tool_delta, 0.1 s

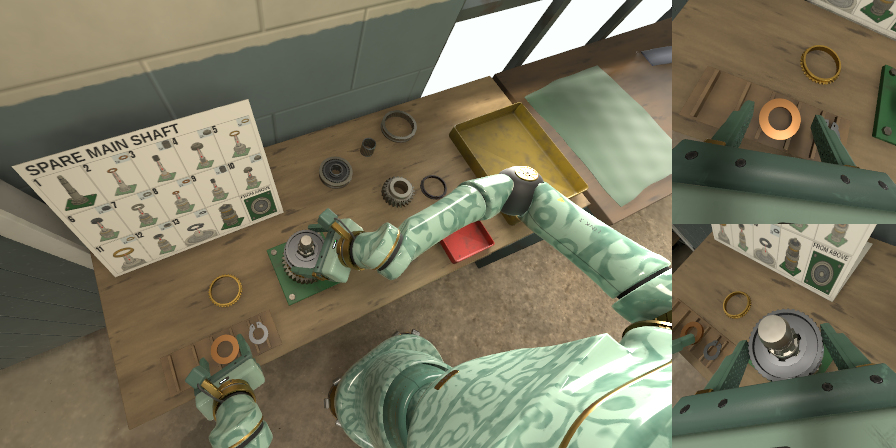R 0 635 192, -63 74 22, 32 -1 95, 87. L -165 726 -10, -37 75 55, 83 -1 56, 72. Base. Camera 783, 9 93 36, 100 -10 0

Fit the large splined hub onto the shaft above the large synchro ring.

R497500502500500500490 L500500500500500500500 B500500500
